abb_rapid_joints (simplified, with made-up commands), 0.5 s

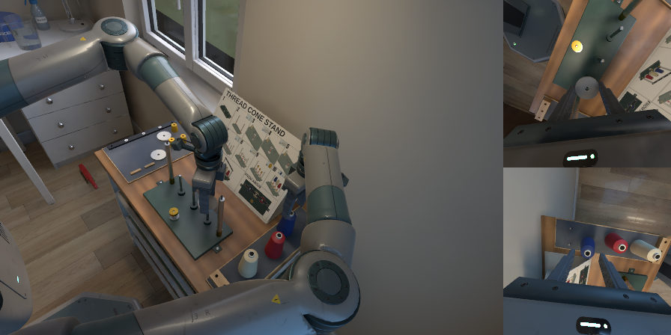R joints 87 27 -86 71 -94 91 -49, 737 -193 142, 0 0 -100, -100 -5 0, 60. L joints 99 13 -106 101 -84 75 36, 549 -19 130, 0 0 -100, 77 64 0, 56. Torso joints 661. Base. Camera 269 -418 798, 52 46 -72, 75 -64 13
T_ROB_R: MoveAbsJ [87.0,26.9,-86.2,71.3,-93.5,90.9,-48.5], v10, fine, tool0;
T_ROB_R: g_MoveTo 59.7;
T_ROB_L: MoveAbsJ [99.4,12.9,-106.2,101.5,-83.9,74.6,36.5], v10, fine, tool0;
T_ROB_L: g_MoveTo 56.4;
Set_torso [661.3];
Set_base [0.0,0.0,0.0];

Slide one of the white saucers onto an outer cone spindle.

T_ROB_L: MoveAbsJ [98.6,12.7,-106.6,101.3,-84.8,74.1,36.7], v20, fine, tool0;
T_ROB_L: g_MoveTo 46.4;
